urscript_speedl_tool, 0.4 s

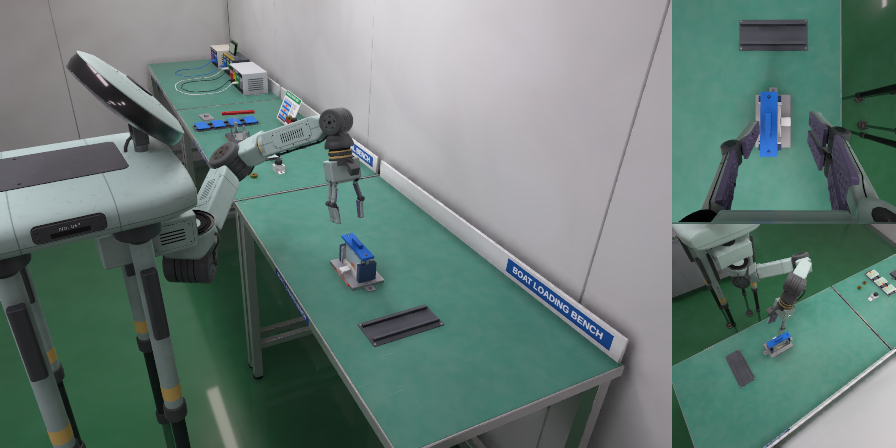R 41 671 1255, 14 95 -28, -91 1 -41, 62. Base. Camera 870, 1 49 87, 100 -1 0

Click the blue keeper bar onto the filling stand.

speedl(in_tool([0.012, 0.037, -0.037, 0.00, 0.00, 0.00]), a=5)
rq_move(107)
set_base([0.000, 0.000, 0.000])
